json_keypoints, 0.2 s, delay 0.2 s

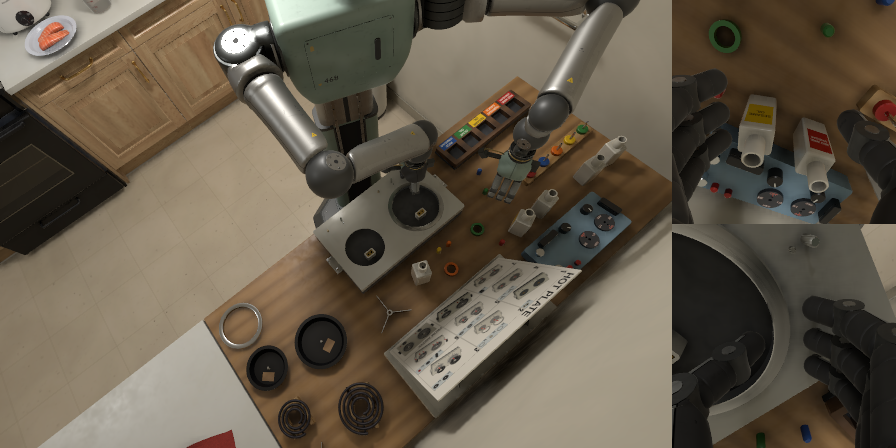R 253 123 97, -15 3 -99, -98 13 15, 26, tips 0 -22 145, 23 21 146, 0 21 147, -23 21 147. L 393 344 185, 0 0 -100, -75 66 0, 73, tips 0 46 145, 23 -45 147, 0 -45 147, -23 -45 147. Base. Camera 826 -130 1204, -41 -1 -91, 26 96 -13
{"right": {"points": [270.5, 120.0, 215.2, 275.0, 120.1, 93.1, 230.2, 126.1, 100.1], "thumb": [0.0, -22.4, 144.6], "index": [23.0, 21.0, 146.5], "middle": [0.0, 21.1, 146.9], "ring": [-23.0, 20.9, 146.8]}, "left": {"points": [393.5, 344.3, 304.6, 358.4, 375.4, 184.7, 428.3, 313.4, 184.6], "thumb": [0.0, 46.4, 145.1], "index": [23.0, -44.8, 146.5], "middle": [0.0, -44.7, 146.5], "ring": [-23.0, -44.8, 146.5]}, "base": [0.0, 0.0, 0.000]}

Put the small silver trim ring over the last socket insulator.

{"right": {"points": [294.8, 63.7, 250.5, 300.3, 59.9, 128.5, 256.8, 73.6, 134.8], "thumb": [0.0, -22.5, 144.6], "index": [23.0, 21.1, 146.4], "middle": [0.0, 20.5, 146.8], "ring": [-23.0, 20.5, 146.8]}, "left": {"points": [393.3, 344.3, 304.7, 358.0, 375.7, 184.8, 428.5, 313.1, 184.7], "thumb": [0.0, 46.6, 144.6], "index": [23.0, -44.9, 146.8], "middle": [0.0, -45.1, 146.5], "ring": [-23.0, -44.9, 146.8]}, "base": [-0.2, 0.1, 0.000]}
